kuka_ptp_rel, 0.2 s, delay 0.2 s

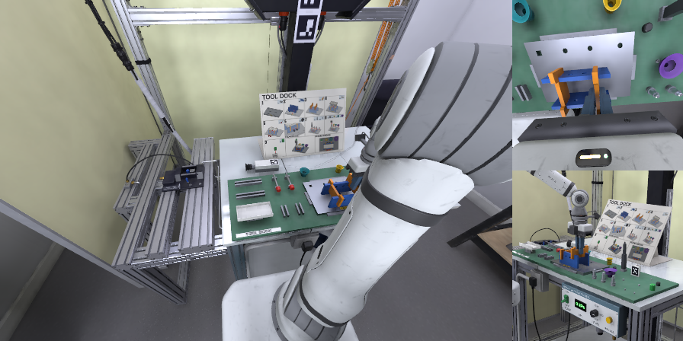R joints 43 6 119 0 56 -44, 353 -278 91, 0 0 -100, 0 -100 0, 7. Torso joints 387. Camera 5 137 562, 71 -12 -69, -16 -99 0

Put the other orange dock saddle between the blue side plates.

PTP_REL {A1 0.00, A2 0.44, A3 0.46, A4 0.00, A5 -0.90, A6 0.01}
GRIP(0.0)
